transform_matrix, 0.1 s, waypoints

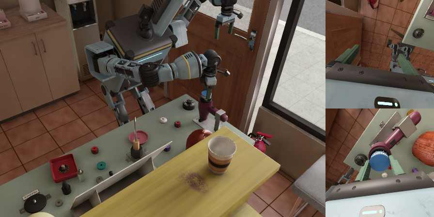R 534 94 991, -1 0 -100, 83 -56 0, 53. L 327 425 1156, 0 0 -100, 0 -100 0, 110. Base. Camera 1335 -890 1900, -59 50 -63, 64 77 2
right matrix: 0.561 0.828 -0.007 0.534 0.828 -0.561 -0.003 0.094 -0.006 -0.004 -1.000 0.991; gripper: 0.053
left matrix: 1.000 0.002 0.001 0.327 0.002 -1.000 0.000 0.425 0.001 0.000 -1.000 1.156; gripper: 0.110
base: 0.000 0.000 0.000

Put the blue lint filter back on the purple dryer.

right matrix: 0.561 0.828 -0.004 0.533 0.828 -0.561 -0.002 0.093 -0.004 -0.002 -1.000 0.991; gripper: 0.050
left matrix: 1.000 0.002 0.000 0.327 0.002 -1.000 0.000 0.425 0.000 0.000 -1.000 1.156
base: 0.000 0.000 0.001
